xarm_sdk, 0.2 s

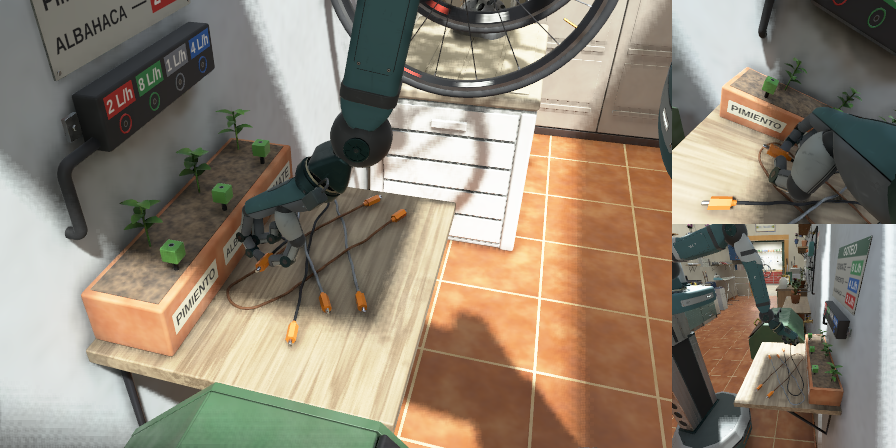R 593 149 75, 3 26 -96, 99 -11 0, 1, tips 18 33 107, 19 54 109, 6 45 63. Base. Camera 218 724 619, 34 -74 -58, -91 -41 -2
arm.set_servo_cartesian([593.4, 149.4, 74.5, 179.9, -15.2, 83.7])
arm.set_gripper_position(11)
arm.move_thumb(18.0, 33.4, 106.8)
arm.move_index(18.6, 54.5, 109.2)
arm.move_middle(6.4, 44.8, 62.7)
base.move(0.0, 0.0, 0.0)

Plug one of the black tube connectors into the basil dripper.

arm.set_servo_cartesian([593.5, 149.6, 74.1, 179.9, -15.1, 83.7])
arm.set_gripper_position(0)
arm.move_thumb(18.9, 44.0, 100.8)
arm.move_index(21.1, 40.4, 100.2)
arm.move_middle(6.4, 44.8, 62.6)
